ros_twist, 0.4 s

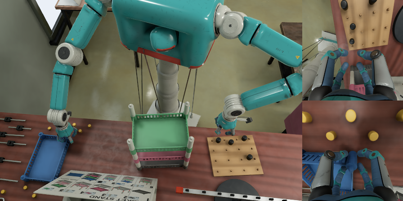R 553 -342 30, 11 -4 -99, 45 89 2, 35, tips 0 -24 123, 24 0 123, 0 25 123, -25 0 123. L 249 384 161, 1 0 -100, 46 89 0, 35, tips 0 24 123, 24 0 123, 0 -24 123, -23 0 123. Base. Camera 788 326 1168, -46 -27 -85, -42 91 -6

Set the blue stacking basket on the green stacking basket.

right_twist: {linear: {x: 0.000, y: 0.000, z: 0.000}, angular: {x: 0.00, y: 0.00, z: 0.00}}
right_gripper: {position: 0.035}
right_thumb: {thumb_x: 0.000, thumb_y: 0.000, thumb_z: 0.000}
right_index: {index_x: 0.000, index_y: 0.000, index_z: 0.000}
right_middle: {middle_x: 0.000, middle_y: 0.000, middle_z: 0.000}
right_ring: {ring_x: 0.000, ring_y: 0.000, ring_z: 0.000}
left_twist: {linear: {x: -0.008, y: 0.009, z: -0.210}, angular: {x: -0.01, y: 0.01, z: 0.20}}
left_gripper: {position: 0.035}
left_thumb: {thumb_x: 0.000, thumb_y: 0.000, thumb_z: 0.000}
left_index: {index_x: 0.000, index_y: 0.000, index_z: 0.000}
left_middle: {middle_x: 0.000, middle_y: 0.000, middle_z: 0.000}
left_ring: {ring_x: 0.000, ring_y: 0.000, ring_z: 0.000}
cmd_vel: {linear: {x: 0.000, y: 0.000}, angular: {z: 0.000}}
